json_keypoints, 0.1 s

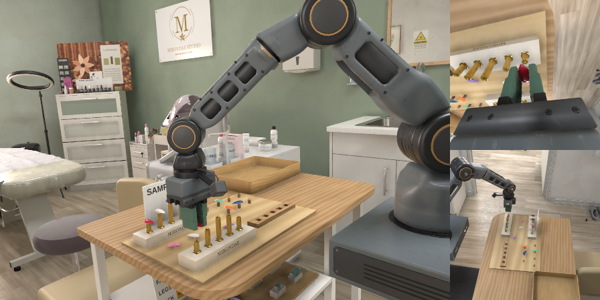R 428 314 104, 0 -1 -100, -6 100 -1, 16. Base. Camera -126 741 391, 71 -68 -19, -70 -71 -5
{"arm": {"points": [427.9, 315.5, 224.4, 428.6, 296.5, 104.6, 426.6, 332.2, 104.3]}, "base": [0.0, 0.0, 0.000]}

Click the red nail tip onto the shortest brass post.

{"arm": {"points": [428.5, 315.5, 221.6, 428.9, 304.3, 101.7, 427.8, 324.4, 101.5]}, "base": [0.1, 0.0, 0.000]}
